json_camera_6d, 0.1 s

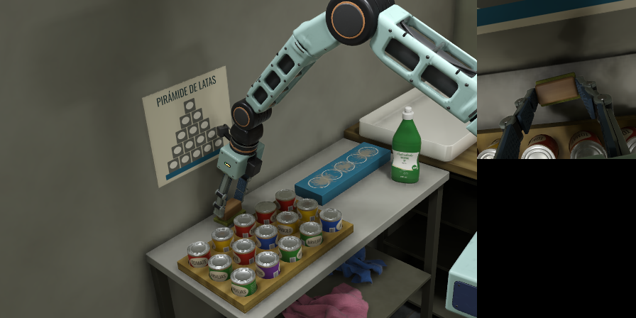R -21 106 1406, -18 74 64, 63 -42 65, 64. Camera 795, -9 -88 -47
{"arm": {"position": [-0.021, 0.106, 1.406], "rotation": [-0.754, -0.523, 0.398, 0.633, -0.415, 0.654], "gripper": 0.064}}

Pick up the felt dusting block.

{"arm": {"position": [-0.022, 0.104, 1.405], "rotation": [-0.753, -0.524, 0.398, 0.633, -0.415, 0.653], "gripper": 0.050}}
